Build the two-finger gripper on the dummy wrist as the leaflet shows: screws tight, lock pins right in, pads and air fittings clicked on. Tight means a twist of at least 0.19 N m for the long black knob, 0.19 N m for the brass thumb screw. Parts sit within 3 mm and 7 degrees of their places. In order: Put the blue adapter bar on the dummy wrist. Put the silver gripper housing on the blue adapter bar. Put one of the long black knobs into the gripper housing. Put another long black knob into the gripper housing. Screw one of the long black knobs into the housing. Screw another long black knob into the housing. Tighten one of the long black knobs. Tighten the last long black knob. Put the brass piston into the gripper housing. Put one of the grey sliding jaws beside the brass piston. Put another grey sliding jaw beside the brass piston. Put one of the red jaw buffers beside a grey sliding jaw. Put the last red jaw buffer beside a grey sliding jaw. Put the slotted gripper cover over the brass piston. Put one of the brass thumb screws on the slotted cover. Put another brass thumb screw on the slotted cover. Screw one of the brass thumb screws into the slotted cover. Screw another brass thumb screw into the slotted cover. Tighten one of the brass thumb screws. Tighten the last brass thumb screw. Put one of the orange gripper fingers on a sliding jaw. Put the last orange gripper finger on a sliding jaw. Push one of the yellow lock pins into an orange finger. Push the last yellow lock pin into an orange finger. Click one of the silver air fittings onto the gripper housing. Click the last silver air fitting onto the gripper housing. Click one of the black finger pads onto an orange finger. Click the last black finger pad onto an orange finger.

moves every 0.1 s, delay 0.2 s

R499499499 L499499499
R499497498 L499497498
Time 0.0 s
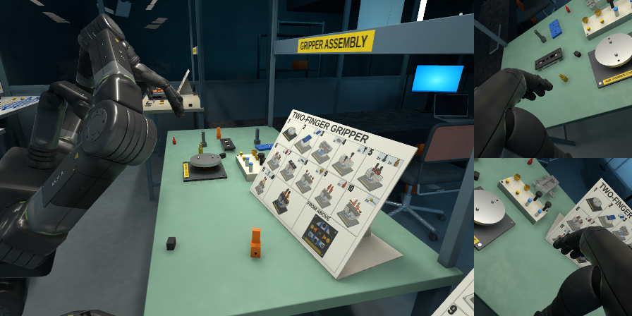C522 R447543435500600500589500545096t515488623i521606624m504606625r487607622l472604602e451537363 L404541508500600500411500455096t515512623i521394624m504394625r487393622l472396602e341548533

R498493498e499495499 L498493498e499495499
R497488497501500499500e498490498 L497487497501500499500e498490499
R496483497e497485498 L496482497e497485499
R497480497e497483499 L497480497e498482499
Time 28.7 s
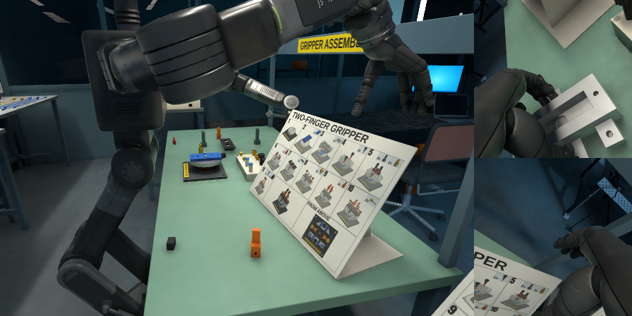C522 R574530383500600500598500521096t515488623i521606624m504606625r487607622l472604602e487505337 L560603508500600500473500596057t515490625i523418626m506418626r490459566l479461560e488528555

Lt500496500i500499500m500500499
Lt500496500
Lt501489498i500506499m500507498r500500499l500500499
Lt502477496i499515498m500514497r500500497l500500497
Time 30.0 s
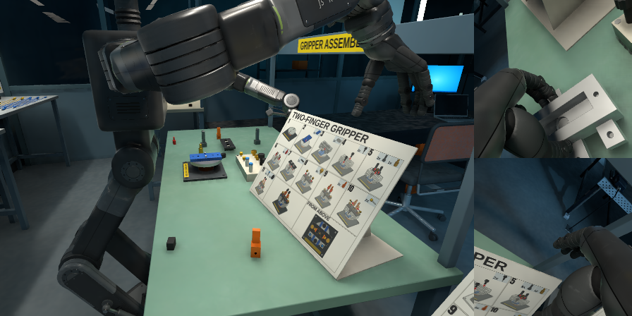C522 R574530383500600500598500521096t515488623i521606624m504606625r487607622l472604602e487505337 L560600509500600500473500596048t515485625i523422626m506422625r490460560l479459554e488526556

L499458500e499475506
L499464501t502465490r500499499l500499499e501481503
L499471501e500486502
L499481501e501491500
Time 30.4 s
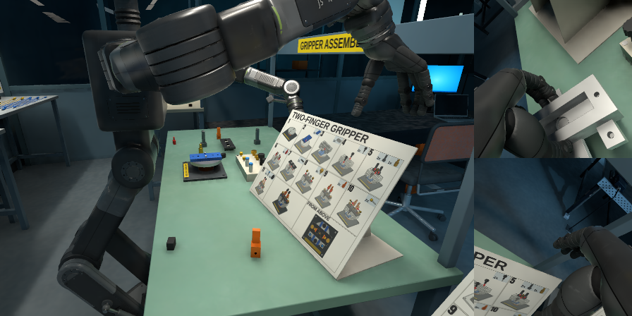C522 R574530383500600500598500521096t515488623i521606624m504606625r487607622l472604602e487505337 L560585508500600500473500596048t515485625i524423625m506423625r490459557l479459552e487516560

Lr499499499l500499499e501495499
hold
hold
hold
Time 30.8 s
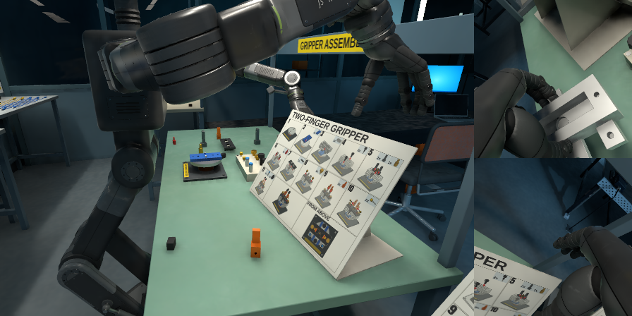C522 R574530383500600500598500521096t515488623i521606624m504606625r487607622l472604602e487505337 L560579509500600500473500596048t515485625i524423625m506422625r490458557l478458551e487513560

B497502500
B489507500
B477514500
B465521500
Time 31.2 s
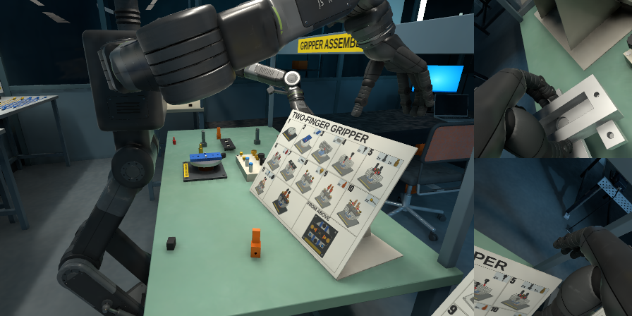C522 R574530383500600500598501521096t515488623i521606624m504606625r487607622l472604602e487505337 L560580509500600500473500596048t515485625i524423625m506422625r490457556l478458551e486513560

B454528500
R493495502500500499500 B448532500
B446533500
B447532500
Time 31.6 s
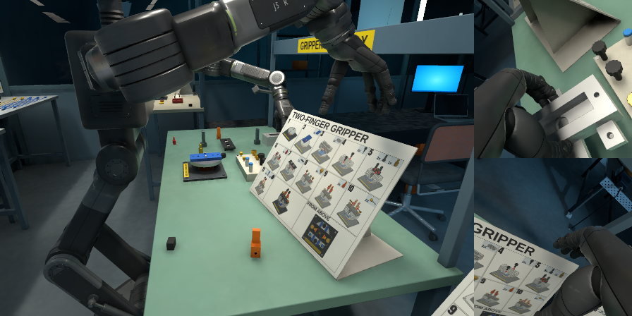C522 R552529391500600500598500521096t515488623i521606624m504606625r487607622l472604602e465505344 L539579516500600500473500596048t515485625i524423625m506422625r490457556l478458551e465513569

R505503499 B450530500
B457526500
B468519500
B480513500
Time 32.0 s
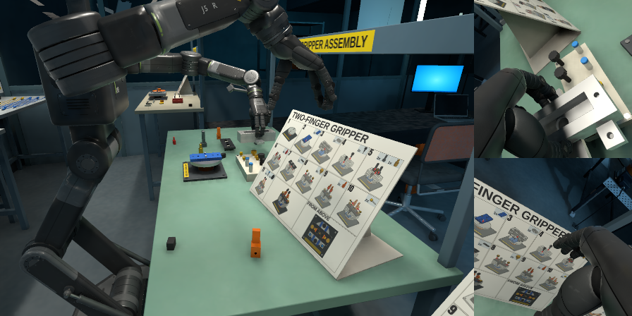C522 R532529398500600500598500521096t515488623i521606624m504606625r487607622l472604602e448505351 L518579523500600500473500596048t515485625i524423625m506422625r490457556l478458551e447514574

B491506500
hold
hold
hold
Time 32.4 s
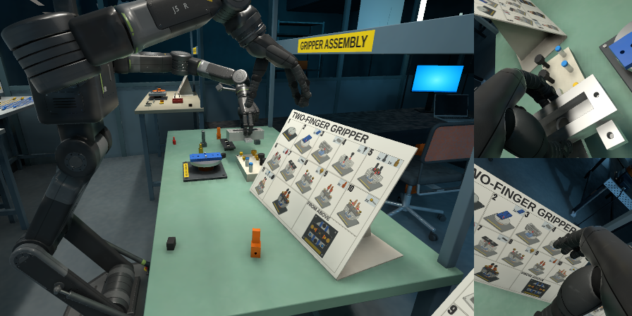C522 R523529401500600500598500521096t515488623i521606624m504606625r487607622l472604602e437505355 L509579527501600500473501596048t515485625i524423625m506422625r490457556l478458551e437514578

hold
hold
hold
hold
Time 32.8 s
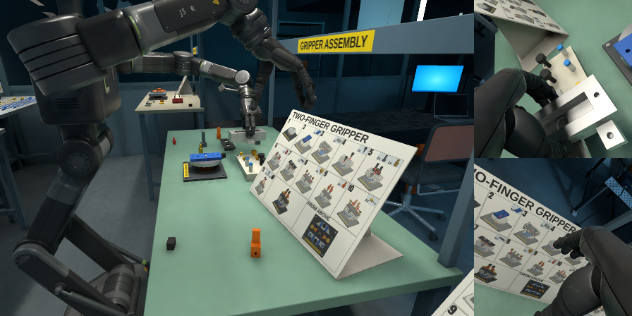C522 R525530400500600500598500521096t515488623i521606624m504606625r487607622l472604602e437505355 L511579526500600500473500596048t515485625i524423625m506422625r490457556l478458551e437513578

hold
hold
hold
L492490497500497500500
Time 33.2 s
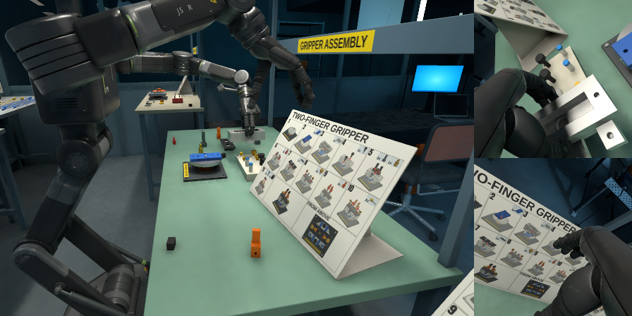C522 R524530401500600500598500521096t515488623i521606624m504606625r487607622l472604602e437505355 L511579526500600500473500596048t515485625i524423625m506422625r490457556l478458551e437513578

L486484493500492500500
L478483487501482500500
L474488483501474499500e487464515
L472491481500472499500e489457508
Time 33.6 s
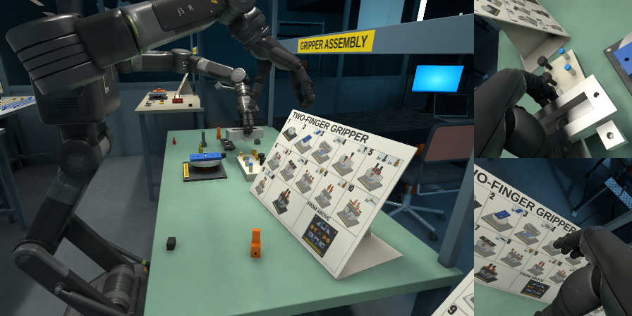C522 R524530401500600500598500521096t515488623i521606624m504606625r487607622l472604602e437505355 L508577524500600500466500594048t515485625i524423625m506422625r490457556l478458551e435511580

L474493481499474499500e495449494
L477494483499476500500e502439475
L482495487499481500500e504441465
L487495492500485500500e504450461
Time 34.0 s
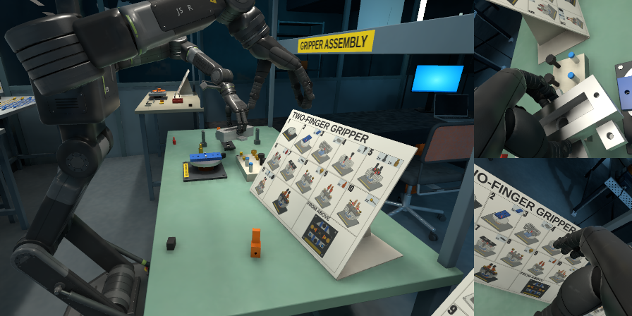C522 R524529401500600500598500521096t515488623i521606624m504606625r487607622l472604602e437505355 L498575516501600501435500576048t515485625i524423625m506422625r490457556l478458551e431495583

L488496494500488500500e503462463
L487496494500489501500e501475474
L486497493499489501500e500493493
L486498492499488500500e500511510
